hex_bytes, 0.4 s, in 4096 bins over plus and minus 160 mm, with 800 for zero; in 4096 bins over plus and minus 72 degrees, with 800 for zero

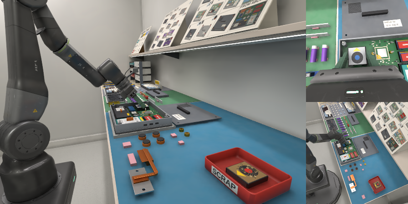R -64 210 800, 59 79 19, 30 0 -95, 57. Base. Camera 256, -1 24 97, 100 3 0

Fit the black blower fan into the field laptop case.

7E67FF82180080080089D800800800
